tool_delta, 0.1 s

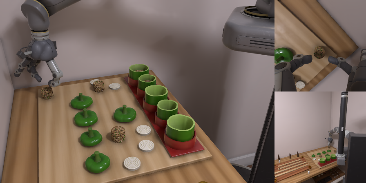R -357 496 931, -6 100 -6, -84 -2 54, 46, tips 0 -36 158, 30 124 157, 0 34 160, -30 125 157. Base. Camera 569, 0 50 87, 100 1 0

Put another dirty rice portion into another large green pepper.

R500500504500500500501t500499500i500500500m500500500r500500500 B500500500
